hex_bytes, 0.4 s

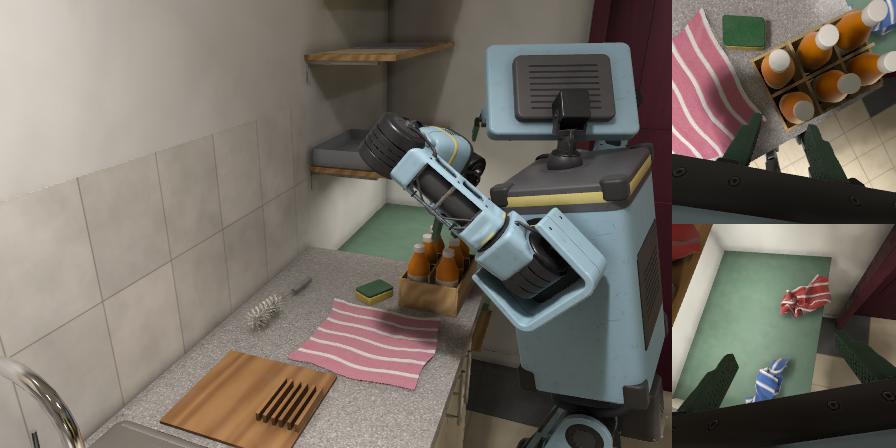R 514 375 1747, 1 79 61, 100 0 -2, 110. L 267 516 1244, -12 95 27, 91 -1 42, 49. Base. Camera 1659, -1 36 93, 100 2 0

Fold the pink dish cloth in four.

8008008008008008000006CA5A36798A970451A8E1800800800
